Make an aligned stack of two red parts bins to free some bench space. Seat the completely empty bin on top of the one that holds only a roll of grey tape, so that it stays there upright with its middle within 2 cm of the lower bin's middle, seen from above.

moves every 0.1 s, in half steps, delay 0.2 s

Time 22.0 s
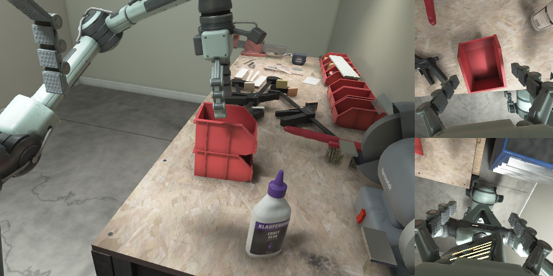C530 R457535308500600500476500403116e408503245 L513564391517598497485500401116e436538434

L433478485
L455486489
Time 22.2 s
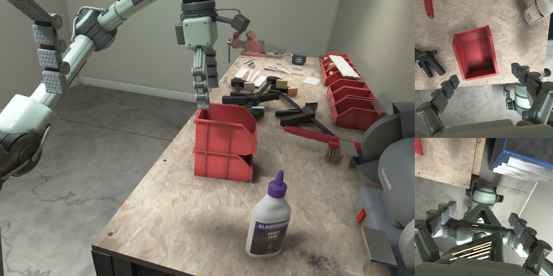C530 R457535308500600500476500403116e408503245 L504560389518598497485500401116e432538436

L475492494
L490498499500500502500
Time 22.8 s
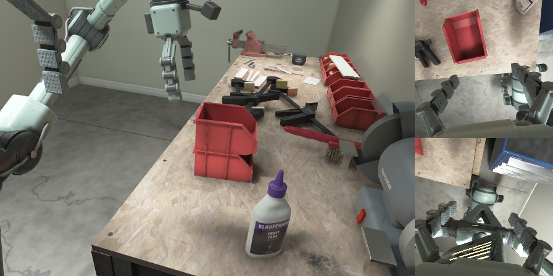C530 R457535308500600500476500403116e408503245 L492556387517598497485500401116e427538438

hold
hold
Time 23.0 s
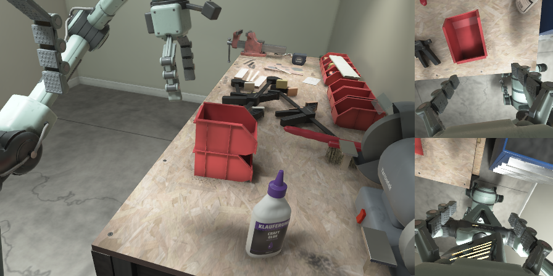C530 R457535308500600500476500403116e408503245 L492556387517598497485500401116e427538437

hold
hold
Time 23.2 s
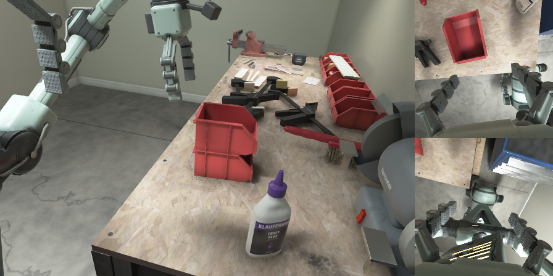C530 R457535308500600500476500403116e408503245 L492556387517599497485500401116e427538437

hold
hold
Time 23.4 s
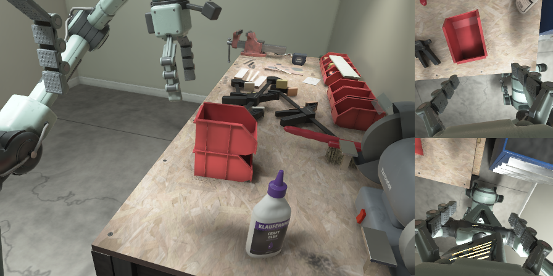C530 R457535308500600500476500403116e408503245 L492556387517599497485500401116e427538437

done
